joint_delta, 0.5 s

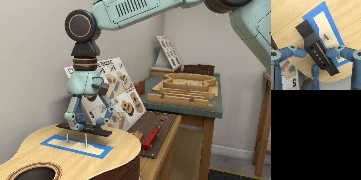R joints -18 26 75 -1 68 -10, 522 179 124, -1 4 -100, 88 47 0, 42, tips 0 -30 132, 27 16 133, -22 11 132. Torso joints 154. Base. Camera 225 628 354, 33 -91 -24, -94 -35 2

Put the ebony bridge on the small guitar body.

R480499477471526529485t500501500i497498499m502500499 B500500500
